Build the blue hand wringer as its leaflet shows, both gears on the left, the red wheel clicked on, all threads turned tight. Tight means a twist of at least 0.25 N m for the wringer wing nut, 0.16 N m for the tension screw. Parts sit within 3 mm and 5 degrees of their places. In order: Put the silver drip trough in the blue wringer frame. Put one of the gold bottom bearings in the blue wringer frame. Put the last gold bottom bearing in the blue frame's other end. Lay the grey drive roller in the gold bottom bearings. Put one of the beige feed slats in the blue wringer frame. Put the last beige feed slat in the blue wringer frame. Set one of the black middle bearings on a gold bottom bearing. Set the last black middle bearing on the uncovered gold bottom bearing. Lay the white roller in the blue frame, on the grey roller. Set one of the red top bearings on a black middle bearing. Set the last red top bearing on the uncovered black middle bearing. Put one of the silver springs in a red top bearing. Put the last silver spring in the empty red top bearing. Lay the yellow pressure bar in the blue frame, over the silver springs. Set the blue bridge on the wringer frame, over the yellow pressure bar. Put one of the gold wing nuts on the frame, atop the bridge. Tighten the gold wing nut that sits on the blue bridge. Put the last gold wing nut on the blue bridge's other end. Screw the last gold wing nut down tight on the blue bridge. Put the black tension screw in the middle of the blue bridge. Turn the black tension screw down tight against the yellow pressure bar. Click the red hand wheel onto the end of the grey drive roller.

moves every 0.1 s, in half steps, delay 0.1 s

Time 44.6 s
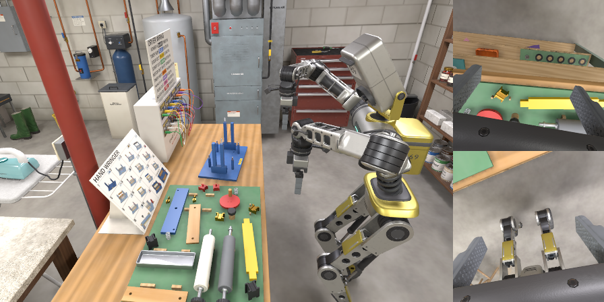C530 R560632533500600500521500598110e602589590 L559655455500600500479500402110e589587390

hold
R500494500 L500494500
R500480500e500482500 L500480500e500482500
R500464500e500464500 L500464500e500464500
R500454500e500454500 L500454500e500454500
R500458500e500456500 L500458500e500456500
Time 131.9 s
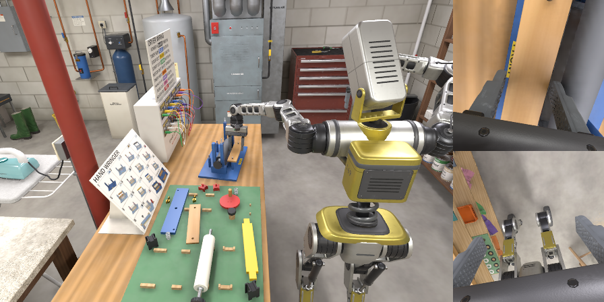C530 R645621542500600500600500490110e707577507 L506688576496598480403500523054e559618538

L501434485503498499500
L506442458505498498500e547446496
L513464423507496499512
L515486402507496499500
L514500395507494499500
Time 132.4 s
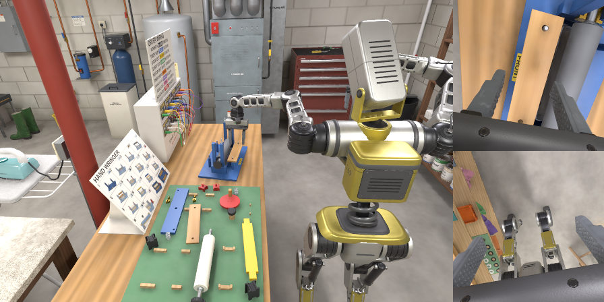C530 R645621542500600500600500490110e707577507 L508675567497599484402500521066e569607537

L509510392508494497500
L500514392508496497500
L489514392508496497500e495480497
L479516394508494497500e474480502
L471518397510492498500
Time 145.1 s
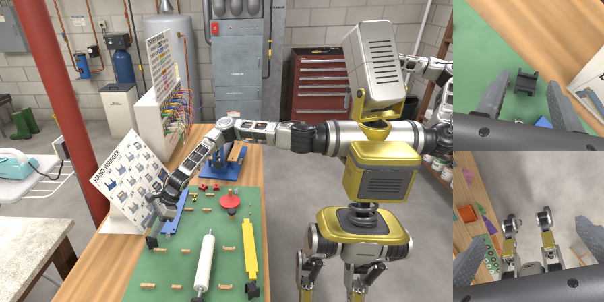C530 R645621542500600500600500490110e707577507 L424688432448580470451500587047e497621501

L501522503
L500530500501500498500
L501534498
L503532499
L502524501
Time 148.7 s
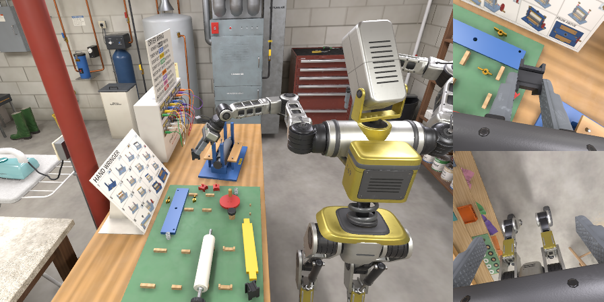C530 R645621542500600500600500490110e707577507 L462656521441580493488500599028e566611538

L543476604500514500500
L543478604500514500500
L544478602502514501500e533490493
L544476602502512501500e526488493
L544474602500512500500e515498497
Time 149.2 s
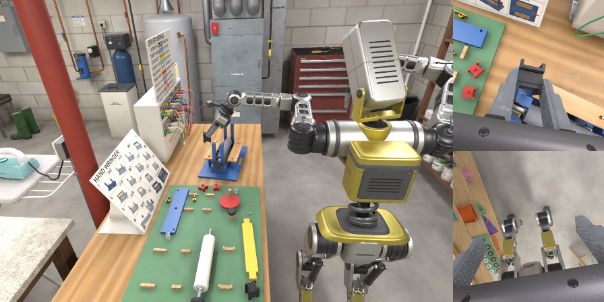C530 R645621542500600500600500490110e707577507 L474649549441581500500500600028e578611536

L544474602500512500500e511500497
L543478604500514500500
L544478602501512498500
L544472602503512499500
L544478602502512501500
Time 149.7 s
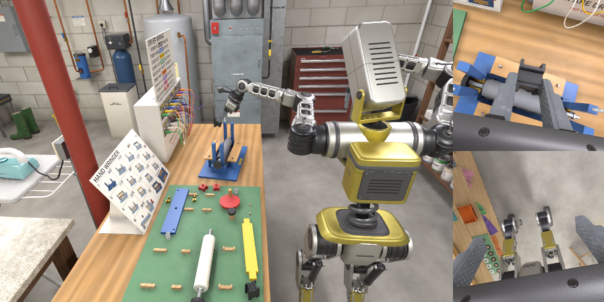C530 R645620542500600500600500490110e707578507 L486643577442581506511500599028e579610536

L543484604500512500500
L540498596500510500500
L535516584503510499500
L523534555
L509544525500504500500
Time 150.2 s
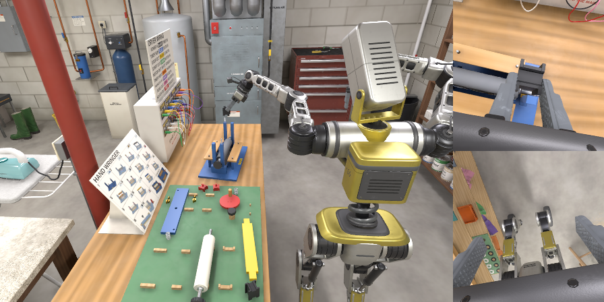C530 R645621542500600500600500490110e707578507 L498641602442581512521500598028e570609537

L501544507
L500540500
L500528500
hold
hold
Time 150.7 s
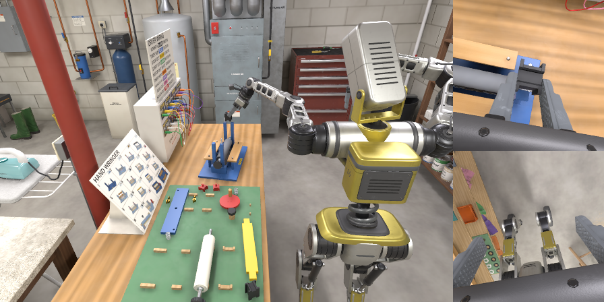C530 R645621542500600500600500490110e707578507 L499651606442581513523500597028e569614538

hold
L500500500
L501504498
L499510497
L501512498500502500500
L500512500
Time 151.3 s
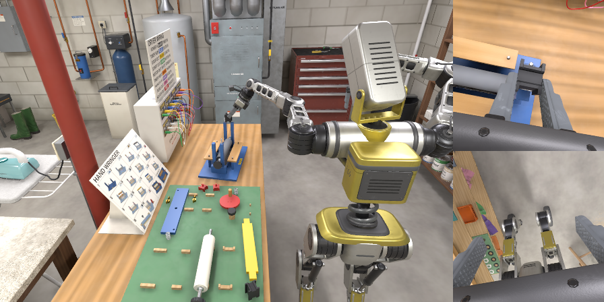C530 R645621542500600500600500490110e707578507 L499653605443581513523500597028e570615538

L500512500
L500512500
L500510500
L500506500
hold
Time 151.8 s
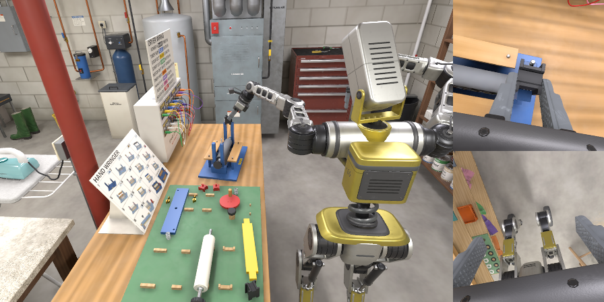C530 R645621542500600500600500490110e707578507 L499655605443581514523500597028e570617538

hold
L500518500
L502538501
L502554501498500499500
L502560501
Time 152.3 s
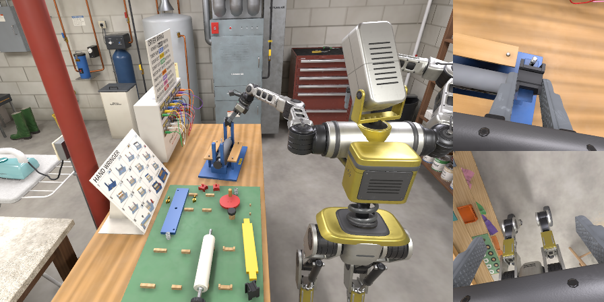C530 R645621542500600500600500490110e707578507 L499659605443581514523500597028e570619538

L500564500
L500562500
L500554500
L500544500
L500534500
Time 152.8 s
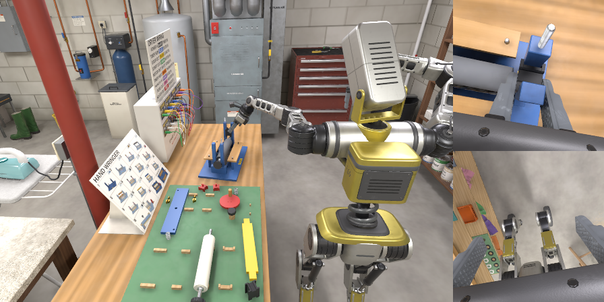C530 R645621542500600500600500490110e707578507 L499676605443581513523501597028e568627537

L500524500500500500510
L500512500500500500509
hold
hold
L500496500
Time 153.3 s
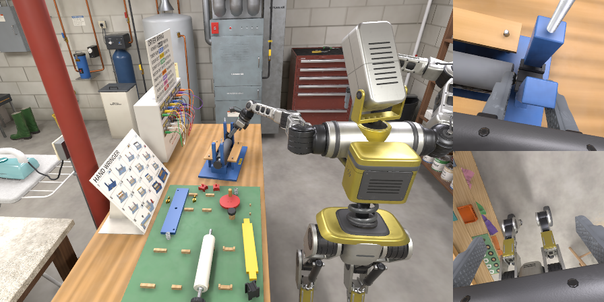C530 R645621542500600500600500490110e707578507 L499681605443581513523501597037e567630537

L500482500
L502466501
L500444500
L500430500
L500422500
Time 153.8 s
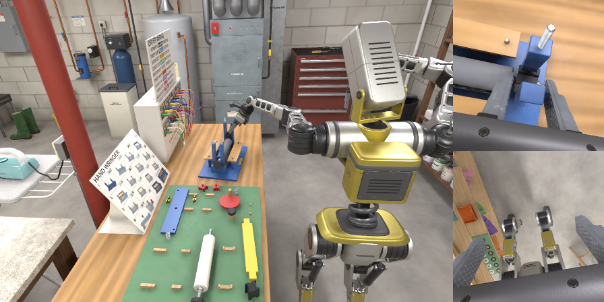C530 R645621542500600500600500490110e707578507 L499670606443581513523501597037e569624537

L499422497500498500500
L499428484500488500500
L501440469500478500500
L502464449500470500500
L503486429500464500510
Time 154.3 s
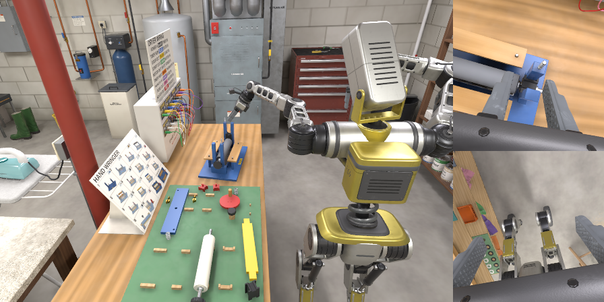C530 R645621542500600500600500490110e707578507 L499653599442581505509500600037e572617537

L504502423498462499500
L504508423498462499500
L503514425499462502500e529510492
L505516426499462502500
L506516429498462499500
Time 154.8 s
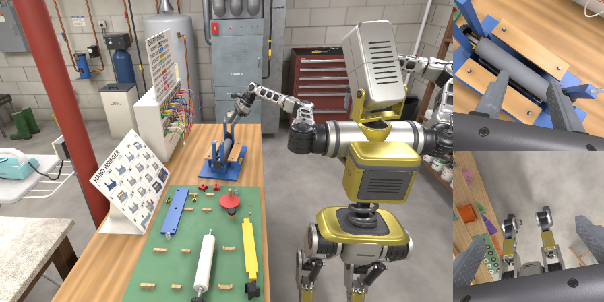C530 R645620542500600500600500490110e707577507 L500655579443581485474500597047e581619535

L506516429498462499500
L505514430500462500500
L506512433500462500500
L506512433498462499500
L507514434498462499500
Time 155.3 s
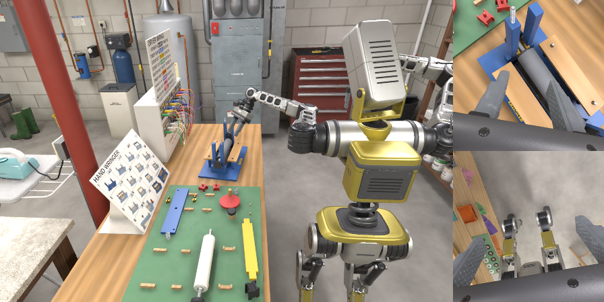C530 R645621542500600500600500490110e707577507 L502659560453581466442501582047e584623534

L507514434500460500500
L507514436500462500500
L506514437498462499500
L507512443498464499500
L505506464500478500500
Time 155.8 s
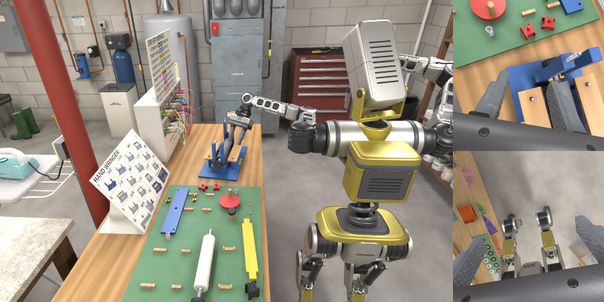C530 R645621542500600500600500490110e707577507 L503662544466581452419501559047e584625534

L502502488
hold
hold
L504506475500484500500
L506512449500468500500
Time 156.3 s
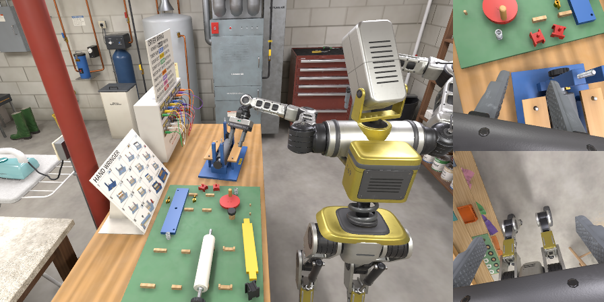C530 R645621542500600500600500490110e707577507 L504663541470581450415501553047e584626534

L507514438500462500500
L507512438498462499500
L508512441497462501500e487500504
L508512441499462502500e485504503
L510512442500462500500e483510502
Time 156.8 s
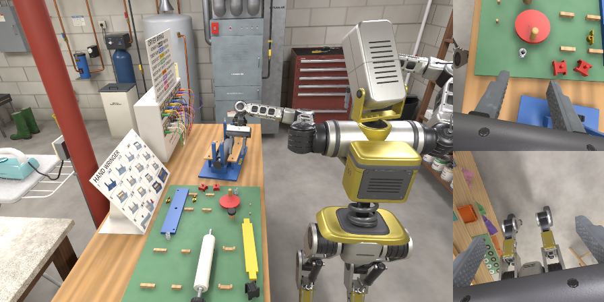C530 R645621542500600500600500490110e707577507 L506667525489581442402501520047e581628534

L507512443500462500500e478508504
L509514444500462500500
L509512444500462500500
L509512444500462500500
L508512446500462500500e469494507
